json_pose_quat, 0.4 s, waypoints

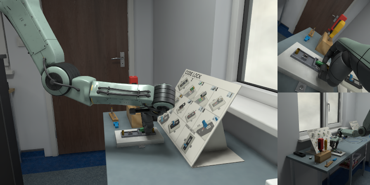R 498 187 44, -11 27 -96, -32 90 29, 0, tips 23 43 128, 25 66 130, 8 54 76, -14 52 67. Base. Camera 624 -615 398, -18 95 -24, 98 19 -1
{"arm": {"position": [0.498, 0.187, 0.044], "rotation": [0.034, 0.170, -0.975, -0.142], "gripper": 0.000, "thumb": [0.023, 0.043, 0.128], "index": [0.025, 0.066, 0.130], "middle": [0.008, 0.054, 0.076], "ring": [-0.014, 0.052, 0.067]}, "base": [0.000, 0.000, 0.000]}

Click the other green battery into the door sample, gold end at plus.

{"arm": {"position": [0.499, 0.187, 0.036], "rotation": [0.035, 0.139, -0.980, -0.140], "thumb": [0.023, 0.047, 0.126], "index": [0.026, 0.061, 0.128]}}
